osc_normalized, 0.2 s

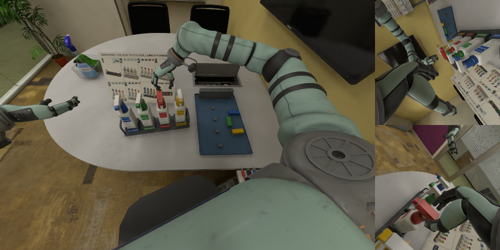R 522 -120 290, 3 0 -100, 21 98 1, 33, tips 13 17 104, 20 62 105, 5 62 105. L 520 219 340, 87 -35 -35, 38 93 0, 73, tips 13 3 104, 18 -82 105, 3 -82 105. Base. Head -24 53. Camera 104 -28 649, 49 -25 -84, -40 -92 4

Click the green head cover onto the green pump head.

[-0.106, -0.277, 0.041, 0.005, 0.005, -0.039, 0.18, 0.000, 0.000, 0.000, 0.000, 0.000, 0.000, 0.000, 0.000, 0.000, -0.002, -0.001, 0.001, 0.000, 0.000, 0.000, -0.82, 0.000, 0.000, 0.000, 0.000, 0.000, 0.000, 0.000, 0.000, 0.000, 0.000, 0.000, 0.000, 0.000, 0.000]
